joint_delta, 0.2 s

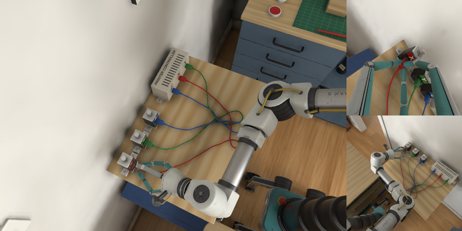R joints 56 5 -90 88 -2 -87 151, 686 128 39, 84 -7 -54, 21 -87 44, 8, tips 0 -14 198, 3 2 196, -13 6 199. Torso joints 395. Camera 453 226 931, 21 -33 -92, -92 -39 -7

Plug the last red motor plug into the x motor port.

R503501503489502511497492t499517494i497498499m519479489
